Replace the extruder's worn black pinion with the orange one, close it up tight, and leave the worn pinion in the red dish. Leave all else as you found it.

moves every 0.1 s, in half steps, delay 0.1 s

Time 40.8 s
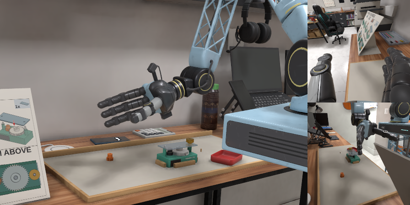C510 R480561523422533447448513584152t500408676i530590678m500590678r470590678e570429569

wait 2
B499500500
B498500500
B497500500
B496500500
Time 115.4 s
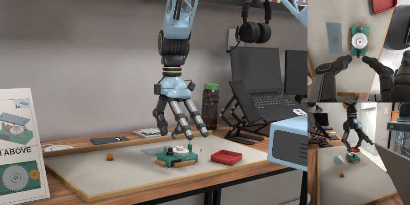C510 R517582564503600497561496421028t500470675i530623659m500521677r470623659e535430486

R502512498498504500500t500502499i500501499m500498499r500501499
Rt500502500i500501500m500501500
hold
Rr500501499
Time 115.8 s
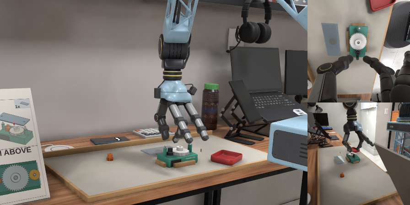C510 R517584563503600496559494419027t500472676i530625656m500523678r470624658e533432487

Rt500501500
R500510500
R500526500r500502498
R502538502
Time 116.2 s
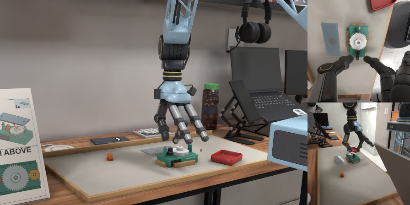C510 R517585563503600496559494420028t500473676i530625657m500524678r470623658e533433487

R502542502
R502536502
R502524502
R500510500
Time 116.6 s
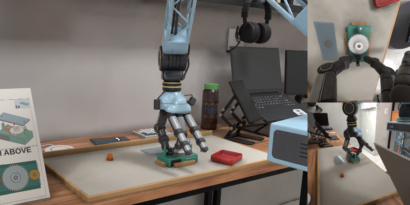C510 R517593564504600495559494420028t500473676i530625657m500524678r470623659e529437491

hold
R500500500
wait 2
Rt500504500m500497500r500502498
Rt500507500m500495500
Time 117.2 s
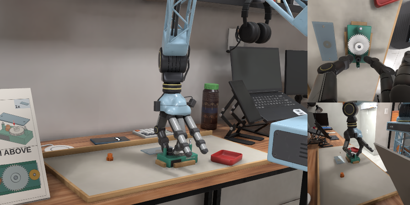C510 R517594563503600496559494420027t500474676i530625657m500524678r470623659e529438492

Rt500505500
Rt500505500m500495500
Rt500505500m500495500
Rm500495500
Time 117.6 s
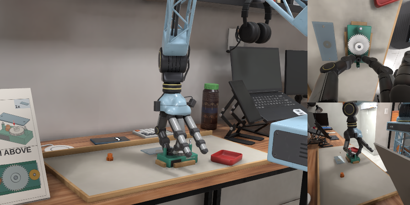C510 R517594564503600496559494420016t500479676i530625657m500519678r470622659e529438492

Rt500502499i500499501m500497499r500502498
Rt500505497i500496503m500492496r500499501
Rt500509496i500492507m500487494r500495504
Ri500493506m500488495r500492506
Rt500509497i500492506r500491507
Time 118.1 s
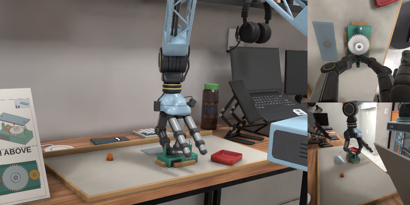C510 R517594564503600496559494420011t500481675i530619662m500515677r470617664e529438492

R502496500i500492506r500492506
R502492500i500492506r500492505
R500490500i500492505r500496502
R500486500t500509497i500495504r500497502
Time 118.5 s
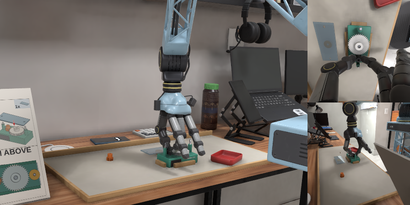C510 R517593564503600496559495420011t500481675i530609670m500515677r470607671e530437491

R500482500r500494503
R502478498i500497502m500488496
R502476498i500498501r500496502
R500474500i500499500m500488495r500496502
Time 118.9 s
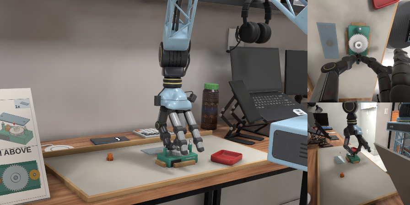C510 R518589563503600496559494420011t500482675i530605672m500516677r470601674e531434489

R500472502i500499500m500487495r500496502
R506474503502496500500i500497501
R517478504504488499500i500495502r500497501
R529484506506478497500i500495503
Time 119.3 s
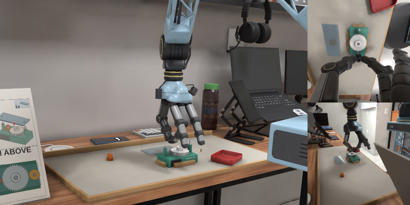C510 R519583564503600497562496422011t500482675i530601673m500516677r470597676e535431487

R544490510507470495500i500494503r500497501
R560494514511460494500
R575498518515452494500i500498501
R583502519515446494500i500498500
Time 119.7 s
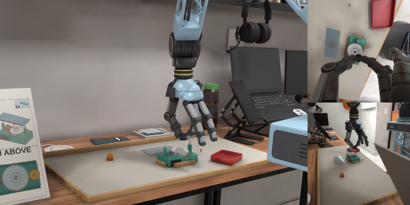C510 R529582567506600505579498438011t500482675i530596676m500516677r470595676e539427488

R585506521515444492500
R582508522515446492500
R577512518515450494500
R571514517513454494500
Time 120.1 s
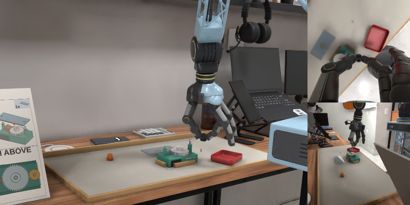C510 R546583571506598518597499474011t500482675i530594676m500516677r470594676e549420493

R560516514511462494500
R548516510509470495500
R541516509508474497500
R539520509508476497500
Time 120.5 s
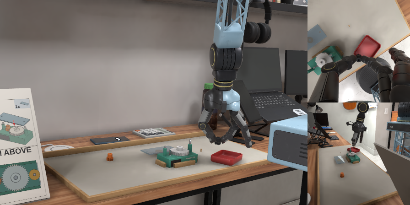C510 R557587574503596527600497501011t500482675i530594676m500516677r470594676e560416504

R533524508506480497500
R519522504504488499500
R508516503
R504508501500498500500
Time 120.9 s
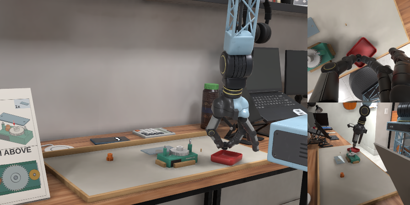C510 R563591576501595531599495513011t500482675i530594676m500516677r470594676e567416515

hold
hold
R504514503500502500500
R509530509500504500500
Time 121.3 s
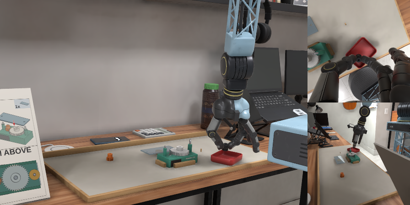C510 R563592576501595530599495514011t500482675i530594676m500516677r470594676e568417517

R511538511500504500500
R511534509500504502500
R509522505
R504512503500502500500
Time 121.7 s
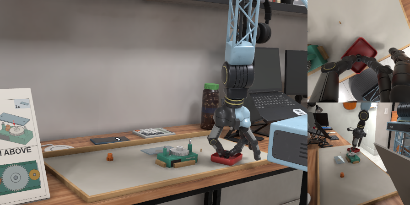C510 R565599578501595530599495511010t500482675i530594676m500516677r470594676e567421525

R502504502
R500502500
hold
hold
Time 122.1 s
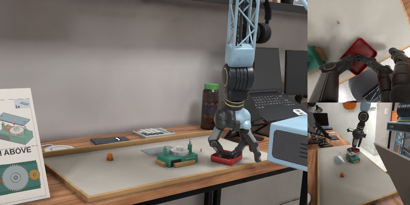C510 R566600578502595530599495510010t500482675i530594676m500516677r470594676e567422527

Rt500506498m500490496
Rt500502499m500497499
Rt500499500m500501500
hold
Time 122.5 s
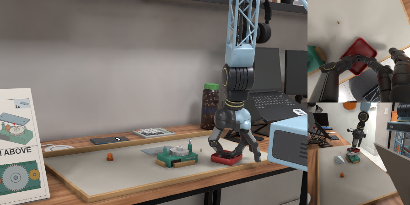C510 R566600578502595530599495510012t500481675i530594676m500517678r470594676e567422527

Rt500499500
Rt500499500m500501500
Rt500497500i500502499m500503500r500502499
Rt500494500i500511495m500506500r500511494
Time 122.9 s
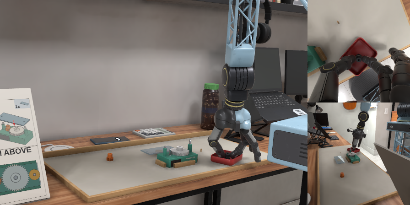C510 R566600578502595530599495510015t500479676i530594676m500518678r470594676e567422527

Rt500495500i500516491m500505500r500519489
Rt500497500i500520488r500520488
R500498500i500518488r500517488
Ri500514490r500511492
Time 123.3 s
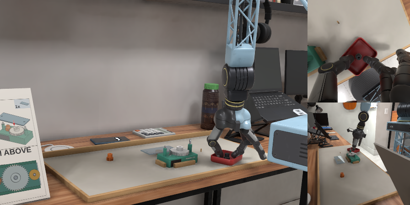C510 R566600578502595530599495510025t500475676i530616664m500523678r470616664e567422527

R500496500r500508494
R500494498i500504497
R500488498i500502498
R499482496
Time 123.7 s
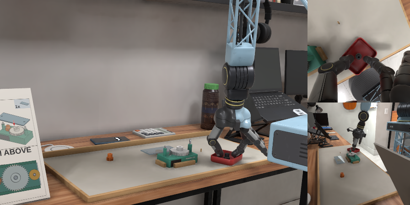C510 R566599578501595530599495510025t500475676i530624657m500524678r470624657e567421526

R499476496i500501499
R501472496i500504496
R499468496i500504496r500500499
R496466497
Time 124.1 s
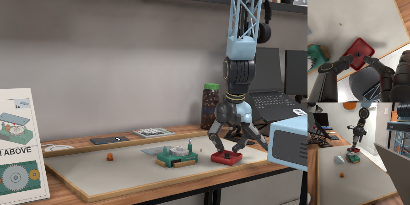C510 R566594577501595530599495510025t500475676i530622659m500524678r470624657e568418521

R490464497500502500500r500502498
R482464498498506500500i500504496
R469464498498508500500
R461466497498510500500
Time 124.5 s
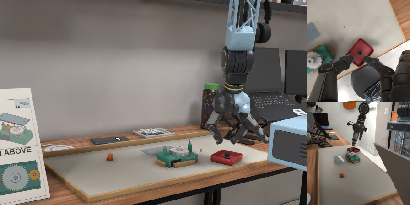C510 R563586577502596530600496508025t500475676i530622660m500524678r470622659e567414511

R451474494496514501500e460504441
R443480495494516501500e455510447
R439484494494516501500e451516450
R422486492494520503500e443522449
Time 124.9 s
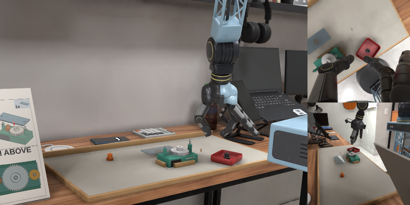C510 R551580575504597525600497496025t500475676i530622660m500524678r470623658e557416496

R406490492492526503500
R396498491490528503500
R394502490490528503500
R396506489490528503500
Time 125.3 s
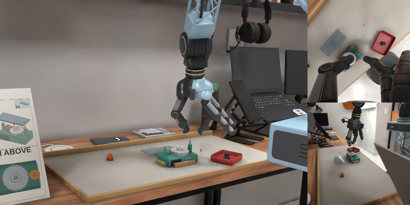C510 R533579573506598519598498479025t500475676i530622660m500524678r470623658e546421488

R393510488491530505500
R394514490491530505500
R396516489491528505500
R396518489491528505500
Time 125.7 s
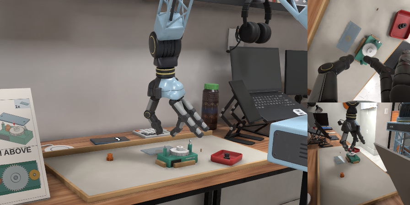C510 R511582570508599511591498458025t500475676i530622660m500524678r470623658e533432483

R396520489491528505500
R398522491491526505500
R400524491491526505500
R410526492493524505500
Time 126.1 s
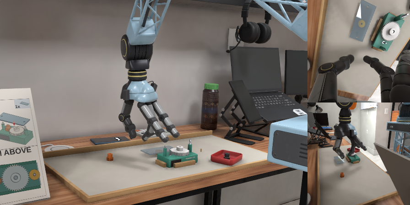C510 R486587567507600502578496438025t500475676i530622660m500524678r470623658e520447482

R420524492493522505500
R437522496495518505500
R451520498495514505500
R466518498497510504500
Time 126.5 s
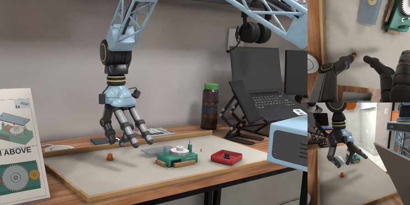C510 R473591566505600498570495429025t500475676i530622660m500524678r470623658e515454483

R478514499
R490508499498502502500
hold
hold
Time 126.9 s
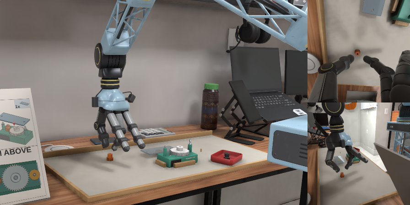C510 R469593565504600496567494426025t500475676i530622660m500524678r470623658e513458485

hold
R500514502502502500500
R500528502502506500500
R502536502500506500500
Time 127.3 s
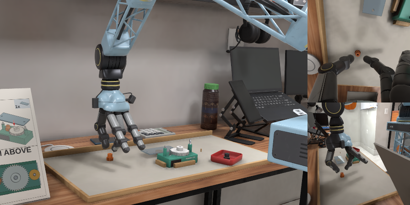C510 R469595566504600497566495425025t500475676i530622660m500524678r470623658e513459486

R502532502500506500500
R502524502
R500514500500502502500
R500504500
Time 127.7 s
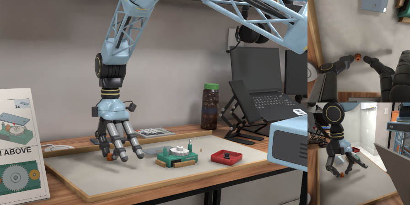C510 R469602566504600496564495423025t500475676i530622660m500524678r470623658e511463487

hold
R500500500
hold
Rt500501500i500503497m500499500r500501498
Rt500505500m500495500
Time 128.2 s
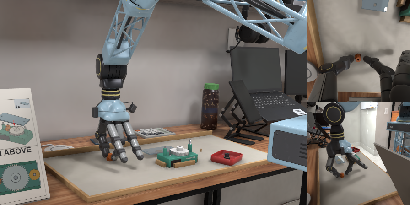C510 R469602566503600496563495423025t500475676i530622660m500524678r470623658e511463487

hold
Rt500505500m500495500
Rt500505500m500495500
Rt500501500m500499500
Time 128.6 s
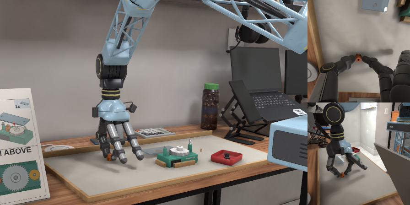C510 R469602566503600496563495423016t500479676i530621660m500519678r470619662e511463487

Rt500503499i500503497m500495498r500504496
Rt500506498i500499501m500489496r500501499
Rt500509496i500495504m500486494r500497503
R500496500i500493505r500494504
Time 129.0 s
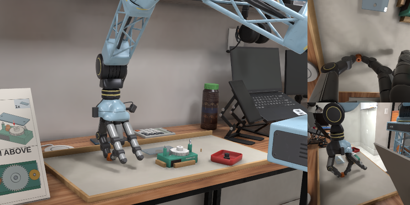C510 R469602566503600496563495423012t500481676i530620661m500516677r470618663e511463487

R500490500t500509496i500492506r500494504
R500482500t500509497i500492505r500493505
R500478500i500492505r500492505
R504472499i500493504r500492505
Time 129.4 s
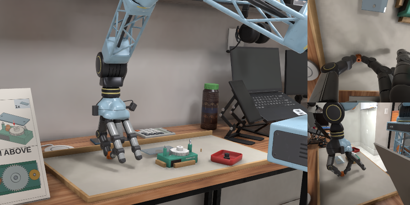C510 R469600566503600496563495423010t500482675i530611668m500516677r470611668e512462487

R512466498500500498500i500493504r500495503
R526460499500502498500i500493504r500495502
R544458498
R568458497498502500500i500496502r500496502
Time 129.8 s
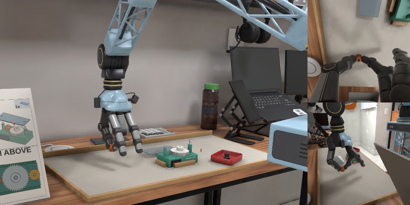C510 R473592566504600496563495422010t500482675i530601674m500516677r470601673e515454484

R586460497498502500500r500495502
R596468495500504500500
R598478495i500498501r500496502
R596484495500502498500
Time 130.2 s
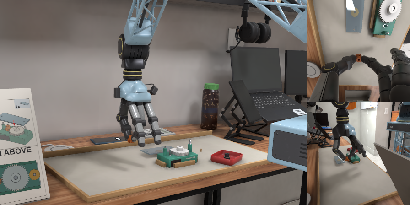C510 R488585565502600496562495421010t500482675i530598675m500516677r470596676e522444484

R592490496500504498500
R582496495
R570500497500502498500
R556504499e510490503
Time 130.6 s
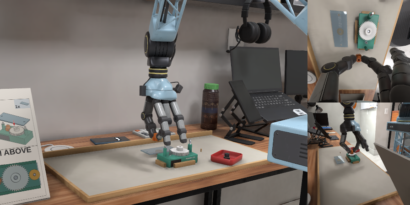C510 R507583564502600496560496420010t500482675i530597676m500516677r470595677e530435485

R542506498500502498500
R526508497
R514508498
hold
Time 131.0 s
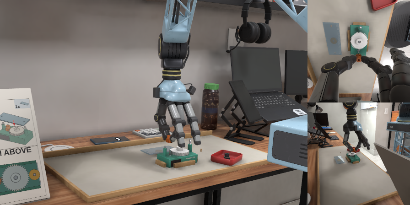C510 R517584564503600496559495420010t500482675i530597676m500516677r470595677e532433486

R502502500
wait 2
R500500502
R501500504
hold
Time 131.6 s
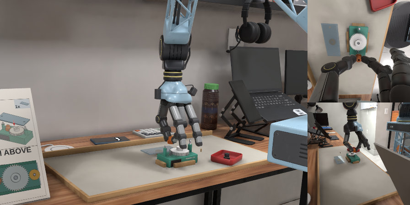C510 R517585564503600496559495420010t500482675i530597676m500516677r470595677e532434486

R500502502
R500506500
R500508500
R502510500
